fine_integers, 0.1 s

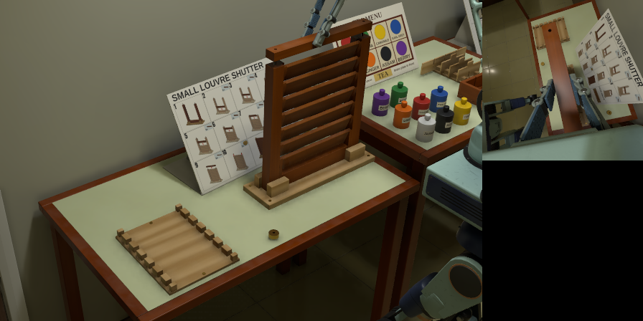R 543 119 452, 0 52 -86, 100 0 0, 33. Base. Camera -685 1302 1169, 66 -51 -55, -61 -80 1
54268,11936,45218,-19194,-19150,-5357,3334,0,0,0

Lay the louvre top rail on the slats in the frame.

54208,11856,44018,-19201,-19153,-5338,0,4,11,0
